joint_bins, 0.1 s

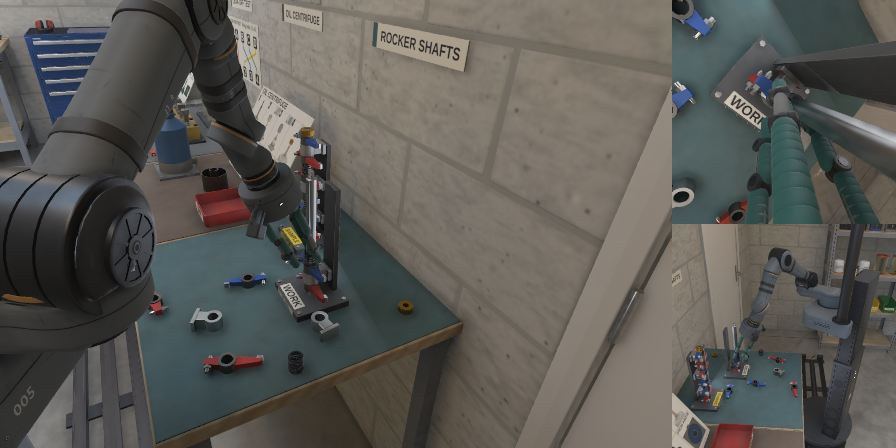R joints -6 -78 50 104 -66 26 14, 361 448 116, 35 20 -92, 80 44 40, 42. Torso joints 869. Base. Camera 428 -250 608, -1 86 -51, 100 3 3

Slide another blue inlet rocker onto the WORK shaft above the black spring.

128 125 123 132 129 130 128 83 128 128 128 128
